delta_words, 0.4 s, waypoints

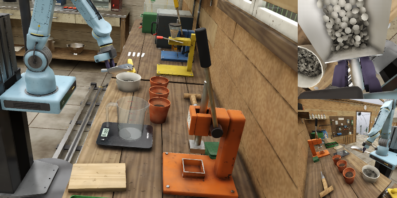R -144 500 1301, 32 91 -26, -64 0 -77, 17. Camera 668, 3 45 89, 100 -7 0

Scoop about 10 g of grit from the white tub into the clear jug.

R up 11 near 102 tipaway 2 ccw 3 tipleft 2 close 17
